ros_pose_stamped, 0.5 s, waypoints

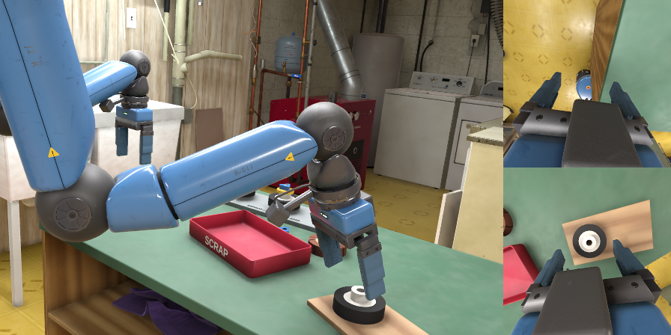R 464 -468 72, 32 -13 -94, -38 -93 0, 94. L 554 241 87, 0 0 -100, 0 -100 0, 94. Base. Camera -130 -800 385, 71 66 -25, 69 -72 8
right_pose: {position: {x: 0.4643, y: -0.4679, z: 0.0721}, orientation: {x: 0.966, y: -0.190, z: 0.171, w: 0.033}}
right_gripper: {position: 0.0936}
left_pose: {position: {x: 0.5545, y: 0.2414, z: 0.0872}, orientation: {x: -1.000, y: 0.000, z: 0.000, w: 0.000}}
left_gripper: {position: 0.0940}
base: {forward: 0.0000, left: 0.0000, turn_left: 0.000}

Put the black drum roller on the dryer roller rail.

right_pose: {position: {x: 0.4766, y: -0.4775, z: 0.0283}, orientation: {x: 0.966, y: -0.190, z: 0.171, w: 0.033}}
base: {forward: 0.0001, left: 0.0000, turn_left: 0.000}
